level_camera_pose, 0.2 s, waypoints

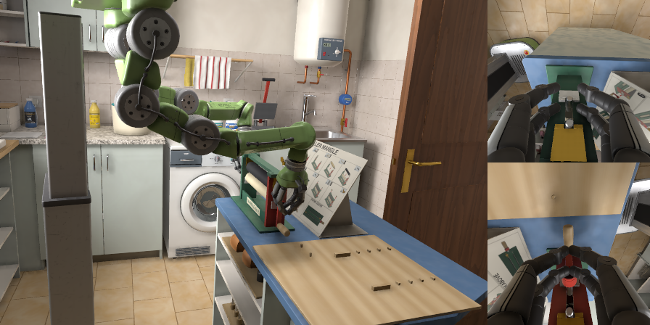R 158 416 1163, -8 97 25, -96 -1 -29, 0, tips 18 -6 147, 18 7 147, -18 7 146, -18 -5 146. L 34 400 1564, 10 94 -32, 96 0 30, 26, tips 19 20 147, 18 -21 147, -18 -21 147, -18 21 147. Base. Camera 524, 1 23 97, 100 -6 0
R539604541492597525404499471000t500500500i500500500m500500500r500500500 L508600641510594468596500530026t500500500i500500500m500500500r500500500 B500500500

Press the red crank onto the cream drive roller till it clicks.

R539604542492596525404499471000t500504499i500494498m500495498r500504498 L509600640510594468596500530025i500501500
